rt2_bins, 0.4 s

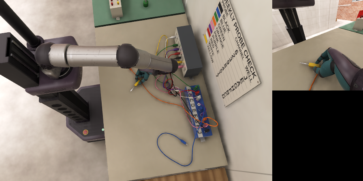R 441 -34 23, -51 -40 -77, -62 78 0, 0, tips 15 35 124, 16 58 125, 7 43 65, -10 41 58, -21 41 52. Base. Camera 422 -490 1168, 0 33 -94, 99 -14 -5

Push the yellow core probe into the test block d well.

0 131 109 168 149 99 93 255 128 128 128 128 128 128 128 129 127 128 128 127 128 128 128 128 128 128
